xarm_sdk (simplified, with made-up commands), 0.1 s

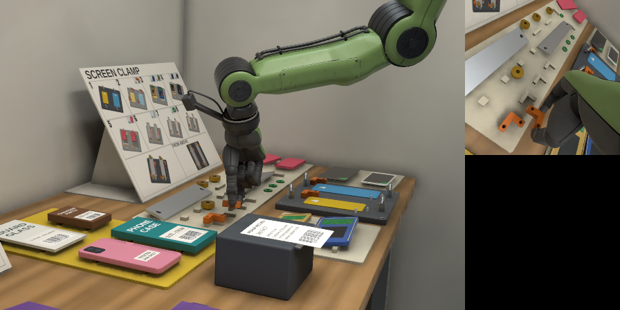R 378 -369 53, 10 23 -97, -50 -83 -25, 16, tips 15 25 124, 15 66 125, 7 45 63, -10 43 56. Base. Camera 623 624 345, -23 -95 -20, -97 22 4
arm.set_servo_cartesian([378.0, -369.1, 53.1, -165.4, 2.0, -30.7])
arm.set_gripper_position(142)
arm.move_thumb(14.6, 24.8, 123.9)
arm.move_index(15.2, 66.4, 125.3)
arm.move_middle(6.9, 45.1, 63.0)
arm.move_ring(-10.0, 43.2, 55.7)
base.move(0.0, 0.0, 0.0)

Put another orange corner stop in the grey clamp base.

arm.set_servo_cartesian([377.2, -361.5, 53.9, -167.2, 3.4, -40.3])
arm.set_gripper_position(7)
arm.move_thumb(15.6, 38.2, 120.6)
arm.move_index(17.1, 53.0, 122.0)
arm.move_middle(6.9, 44.7, 63.3)
arm.move_ring(-10.0, 43.3, 55.7)
